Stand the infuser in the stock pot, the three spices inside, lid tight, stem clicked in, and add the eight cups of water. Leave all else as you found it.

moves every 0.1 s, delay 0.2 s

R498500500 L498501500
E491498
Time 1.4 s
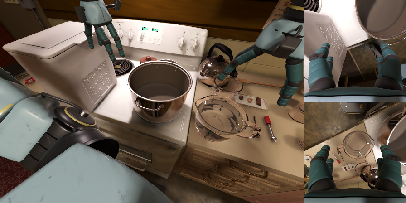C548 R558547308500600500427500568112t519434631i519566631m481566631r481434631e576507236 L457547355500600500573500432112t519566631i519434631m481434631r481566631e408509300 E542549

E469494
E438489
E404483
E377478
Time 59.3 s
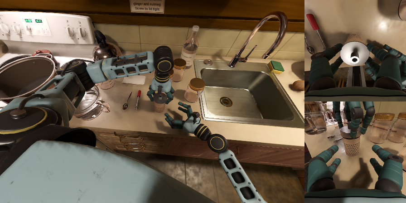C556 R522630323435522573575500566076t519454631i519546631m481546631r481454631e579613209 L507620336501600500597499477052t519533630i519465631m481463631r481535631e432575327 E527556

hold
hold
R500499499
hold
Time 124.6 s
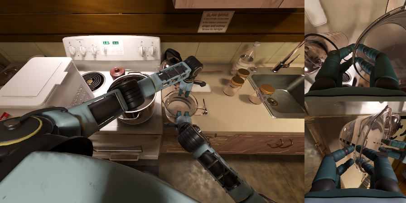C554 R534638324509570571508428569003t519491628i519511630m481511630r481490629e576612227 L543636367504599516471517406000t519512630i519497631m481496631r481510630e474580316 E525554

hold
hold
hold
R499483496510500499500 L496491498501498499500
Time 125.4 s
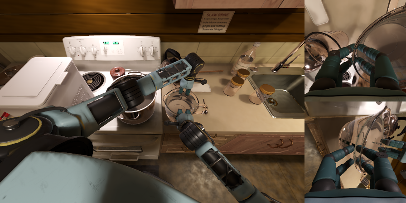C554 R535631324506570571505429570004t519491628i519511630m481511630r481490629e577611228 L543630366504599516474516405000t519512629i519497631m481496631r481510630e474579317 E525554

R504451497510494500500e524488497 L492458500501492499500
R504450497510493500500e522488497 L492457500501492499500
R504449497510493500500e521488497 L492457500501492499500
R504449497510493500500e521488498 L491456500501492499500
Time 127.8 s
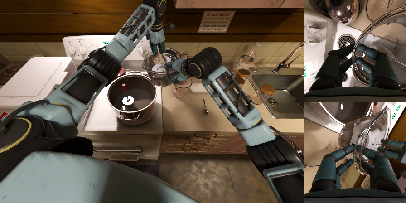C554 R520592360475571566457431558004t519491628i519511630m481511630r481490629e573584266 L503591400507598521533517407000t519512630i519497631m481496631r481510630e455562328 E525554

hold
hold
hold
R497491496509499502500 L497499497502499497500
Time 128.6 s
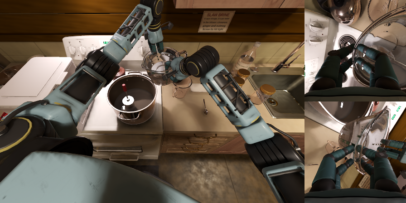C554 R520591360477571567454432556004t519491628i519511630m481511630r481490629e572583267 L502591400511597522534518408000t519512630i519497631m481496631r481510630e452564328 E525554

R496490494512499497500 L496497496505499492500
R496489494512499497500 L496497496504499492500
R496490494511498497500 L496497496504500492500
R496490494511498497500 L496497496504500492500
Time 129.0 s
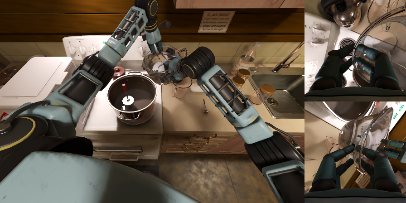C554 R519591360484569571447434553004t519491628i519511630m481511631r481490629e572582267 L502590399520594527536518409000t519512630i519497631m481496631r481510630e448569328 E525554

R495490494511498497500 L496498496504500492500
R495490494511498497500 L496497496504499492500
R495491494511498497500 L496498496505500492500
R495490494511498497500 L495497496505500492500
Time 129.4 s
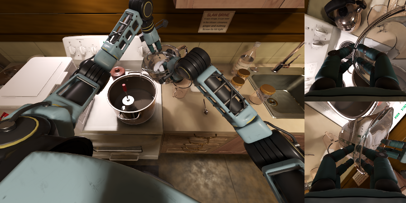C554 R519590360489568572442436551004t519491628i519511630m481511631r481490629e572581268 L501589399526592529537518409000t519512630i519497631m481496631r481510630e444572327 E525554

R495491494511498497500 L496498496504500492500
R495491494511497497500 L495497496504500492500
R494491494511497497500 L495497496504500492500
R494491494511497497500 L496497496505500492500
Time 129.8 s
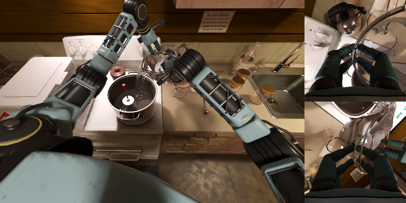C554 R518589360495566575436440548003t519491628i519511630m481511631r481490629e571580269 L500588399534588533539519410000t519512629i519497631m481496631r481510630e440576326 E525554

R494491494511497497500 L496497496505500492500
R494491493511497497500 L496498496504500491500
R494491493511497496500 L495498496504500491500
R493492493511497496500 L495498496504500492500
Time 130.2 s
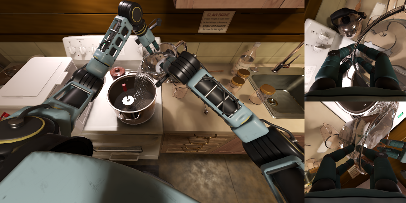C554 R517588359500563577432443546003t520491628i519511630m481511631r481490629e570580270 L499588398542584536541518411000t519512629i519497631m481496631r481510630e436579324 E525554

R493492494511497496500 L495498496505500492500
R493492494511496497500 L495498496505500492500
R494493494510496497500 L495498496505500491500
R494493494510496497500 L496498496504500491500
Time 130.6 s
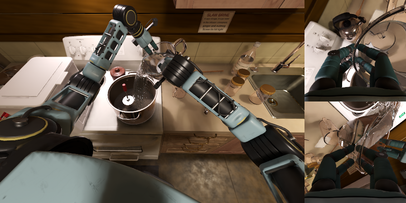C554 R516588359504560580428447544003t520491628i519511630m481511631r481491629e569579271 L498587398547579539542519411000t519512629i519497631m481496631r481510630e433582322 E525554

R493493494510496496500 L496499496504500492500
R492494494510496496500 L496499497504500492500
R492494493510496496500 L495499496505500492500
R492494493510496496500 L495499496505500491500
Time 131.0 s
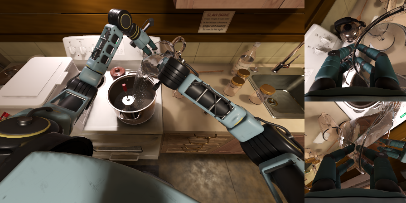C554 R515587359509557582423452542003t520491628i519511630m481511631r481491629e568578271 L497586398554573542544518412000t519512629i519497631m481496631r481510630e430586320 E525554

R493494493510496496500 L495499496505500491500
R493494494510496496500 L495500496505500491500
R493495494510495496500 L495500497505500491500
R492495494510495496500r500540467 L495500497505500492500
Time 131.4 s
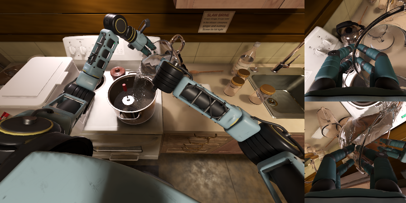C554 R514586358514553584419457540003t520491628i519511630m481511631r481491629e567578272 L495586397560567545546517413000t519511629i519497631m481496631r481510630e427589317 E525554

R492495493509495496500 L495500497504500492500
R491496493509495495500 L495500496504501492500
R491496493509495495500 L495500496505501491500
R491496493509495495500 L495500497505500491500
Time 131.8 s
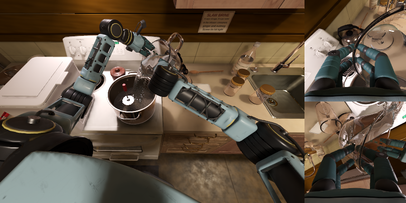C554 R513586358517549586416461539003t520491628i519511630m481511631r481491629e566577273 L494586396564561546547517413000t519511629i519497631m481496631r481510630e424592314 E525554

R492496494509495496500 L495500497505500491500
R492496494509495496500 L495500497505500492500
R492496493509495495500 L495500497505500492500
R491497493508495495500 L495500496505500491500
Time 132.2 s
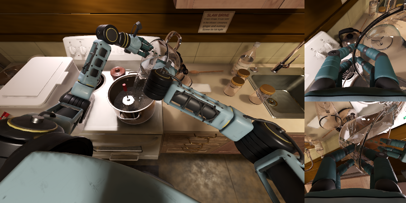C554 R512586357521544587413467537003t520491628i519511630m481511631r481491629e564576274 L492585396569554549548516414000t519511629i519497631m481496630r481510630e423595310 E525554

R491497493508494495500 L494501496505500491500
R490497493508494495500 L494500496505501491500
R490497493508494495500 L494500497505501491500
R490497493508495494500 L495500497505500491500
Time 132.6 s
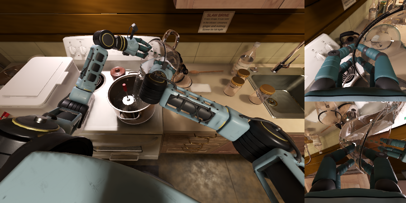C554 R510585356524538589410474536003t520491628i519511630m481511631r481492629e563576274 L490585395573545551550515415000t519511629i519497631m481496630r481510630e421598306 E525554

R490498493508495494500 L495501497505500491500
R490498493508494494500 L494501497505500491500
R490498493508494494500 L494501496505500491500
R490498493508494494500 L494501496505500491500
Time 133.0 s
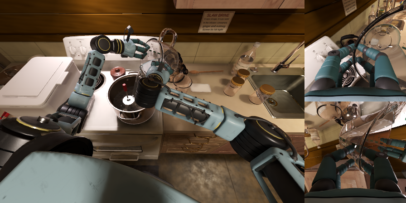C554 R508585356527533590409479535003t520491628i519511630m481511631r481492629e561575275 L489585394577538552551514415000t519511629i519497631m481496630r481510630e420601303 E525554

R490498493507494494500 L494501497505500491500
R490499494507494494500 L494501497505500491500
R490499494507494494500 L494501497506500491500
R489500493507494493500 L494501497506500490500
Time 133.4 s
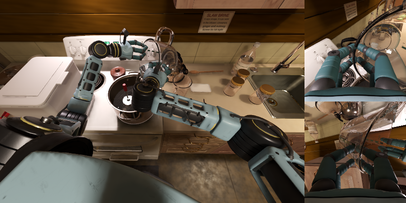C554 R506584355529527592407486534003t520492628i519510630m481511631r481492628e559574276 L486585393579529554552512416000t519511629i519497631m481496630r481510630e420604299 E525554

R489500492507494493500 L493502496506500490500
R488501492507494492500e507498500 L493502496506500489500
R487501492507494492500e506498500 L492503496506500489500
R487502493507494492500e506499500 L492503496506500489500
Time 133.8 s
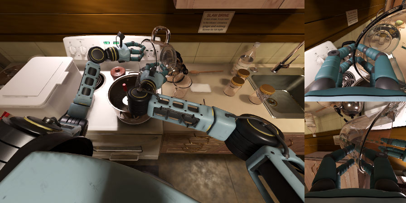C554 R504584354532519593406495533003t520492628i519510630m481511631r481492628e556574276 L483585392582517555554510416000t519511629i519497631m481496630r481510630e421607294 E525554

R487502493507494491500e506500499 L492504496506500489500
R488502493507494491500e506499500 L492503496506500489500
R488502492507494491500e506499500 L493503496507500489500
R488503492506494491500e505500500 L493503496507500489500
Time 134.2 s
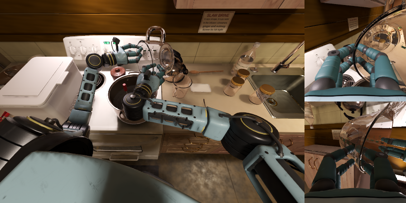C554 R501584353533510594406504533002t520492628i519510630m481511631r481492628e553573277 L480585391583505555555508417000t519511629i519497631m481496630r481510630e423610290 E525554

R487503492506494491500e505500500 L493503496506500489500m500541461
R488503493506494492500e505500500 L493503496506500489500
R488503493505494493500e506500500 L493502497506500490500
R491503494504494495500e508500500 L496502498
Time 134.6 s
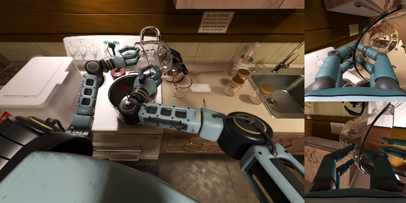C554 R498584352534503594406512533002t520492628i519510630m481512631r481493628e550572277 L478586390583494555556506417000t519511629i519497631m481497630r481511630e427613286 E525554

Re511500500 L499501499
hold
L501499500
hold
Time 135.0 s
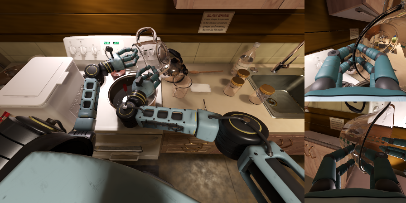C554 R497584351534499594407516533002t520492628i519510630m481512631r481493628e549573277 L476587389583489555556506417000t519511629i519497631m481497630r481511630e429614285 E525554

hold
hold
R500501498499494505500 L505498502500500503500
R505501500497494510500 L510497504498500508500e490494509
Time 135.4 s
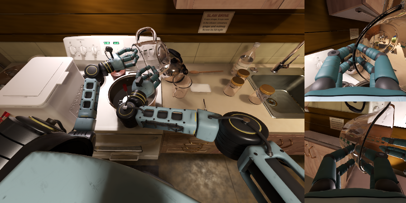C554 R497584351534499594407516533002t520492628i519510630m481512631r481493628e549573277 L476587389583489555556506417000t519511629i519497631m481497630r481511630e429614285 E525554

R509501502495494515500 L515496506496500513500
R512501503494495519500 L518497507494501516500
R513501503493495521500 L520496507493501518500
R514501503493494522500 L520496507493500519500
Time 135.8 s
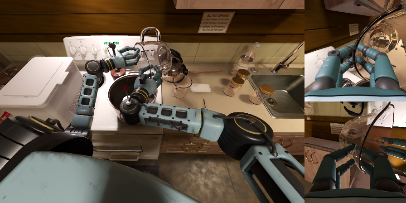C554 R500585353533509594406504533002t520492628i519510630m481512631r481493628e552573277 L480586391583504555555508417000t519511629i519497631m481497630r481511630e423611289 E525554

R514501503493494522500 L520497507493500520500
R514500504493494522500 L520497507493500520500
R514500504494494522500e535506492 L520497508493500519500
R513500504494494522500e535507490 L519498508492500519500
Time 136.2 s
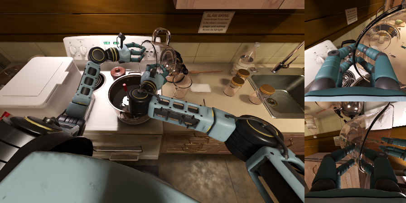C554 R507585355529529591408483535002t520492628i519510630m481512631r481493628e559575276 L487586394579532553551513415000t519511629i519497631m481496630r481510630e418603299 E525554

R514501502495494522500e535509489 L520499507492501519500
R514501500495495523500e534511487 L521500504493501520500
R516503495496496523500e535515484 L525501500494502520500
R517504489497497523500e536518480 L528502495494503520500
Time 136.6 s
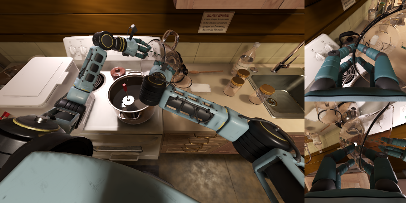C554 R512586357522542588413467538003t520492628i519510630m481512631r481492628e565576274 L492586395570553548548516414000t519511629i519497631m481496630r481510630e420594310 E525554

R519507482498499523500e537522476 L532504489495505520500
R520510476499501523500e538524472 L535507484496506519500
R521512472500503523500e538526468 L538509479496508519500
R521512469501504523500e538527465 L540511477496508519500
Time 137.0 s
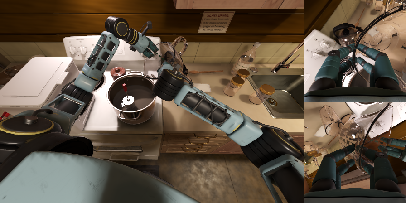C554 R519589353515553583425450545002t520492627i519511630m481512631r481492628e572581269 L502587393557572541539520410000t519511629i519497631m481496630r481510630e428587319 E525554

R521512468501504523500e537527461 L540511475496509520500
R521511468501504523500e536526459 L540512475496509520500
R521511468502505523500e535525456 L540513474496509519500
R521511468502506523500e534523454 L541514474496509519500
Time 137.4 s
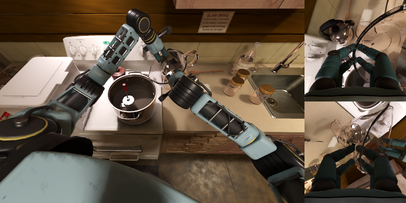C554 R527593344509560579444437554002t519492628i519511630m481512631r481492628e579588261 L514590385541586531525523406000t519511629i519497631m481496630r481510630e440581324 E525554

R521510468502506523500e533521451 L540514473496509519500
R521509469502506523500e531519449 L540515473496508519500
R521510469502506522500e530518445 L539517473496508519500
R519514470503507522500e527517442 L538521474497509519500
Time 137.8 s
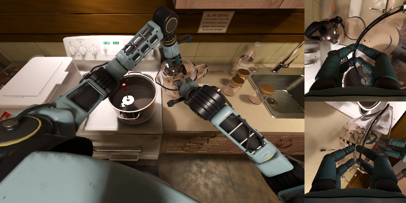C554 R534597334502566575466430562003t519492628i519511630m481512631r481492628e586594251 L527594377522595523510521403000t519511629i519497631m481496630r481510630e455575326 E525554

R514522473504509519500e521518443 L534530476497510517500
R508532478505510516500e514518445 L528539480498511513500
R499541485506511511500e504520452 L518549486499511508500
R492548491507511506500e495521460 L510554492500511503500
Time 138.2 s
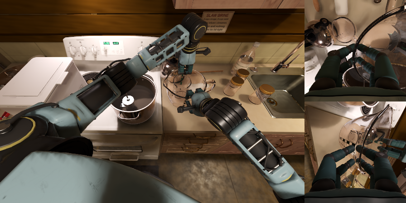C554 R540607325496569573491427568003t519492628i519511630m481511631r481492628e590599239 L539604369503599517493517402000t519511629i519497631m481496630r481510630e470570323 E525554

R486552495507510503500e489521466 L504558496500511500500
R485554497507510502500e486520470 L502560497500511499500
R486552497507510501500e485518473 L502558496501510499500
R487549496507509501500e485515476 L502554495501509499500
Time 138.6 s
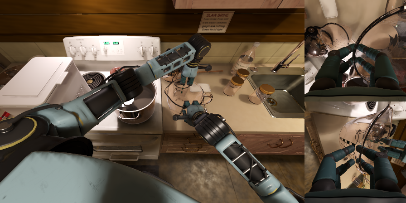C554 R537624325503569572502428569003t519492628i519511630m481511631r481492628e585606232 L542622368502599516479516404000t519511629i519497631m481496630r481510630e474574320 E525554

R490540496508507500500e489512479 L501545495501507499500
R492531496508505500500e493508481 L500536496500505498500
R494523496e498505483 L499528497500503498500
R496518496e501503484 L498523497
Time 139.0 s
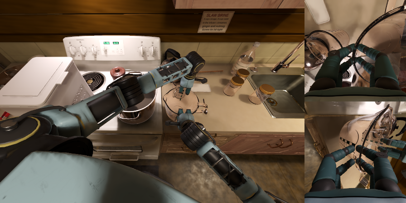C554 R535638325509569572507427568003t519492627i519511630m481511631r481492628e578611229 L543636367504599516472516406000t519511629i519497631m481496630r481510630e475579317 E525554

R497515496e503502485 L498521497
R498514496e504501485 L498519497
R498509496e505501486 L498514497
Re505500487 L498509497
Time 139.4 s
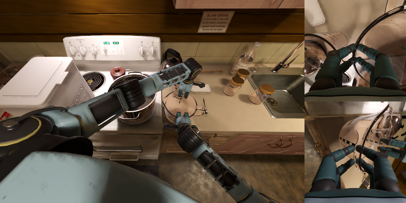C554 R534644325509569572508428569002t519492627i519511630m481511631r481492628e577612228 L543642367504599516471517406000t519511629i519497631m481496630r481510630e476580316 E525554

hold
hold
hold
R499504499t499521488i500467476m500466475r500532478 L498502498t500476487i500535471m500534474r500464475
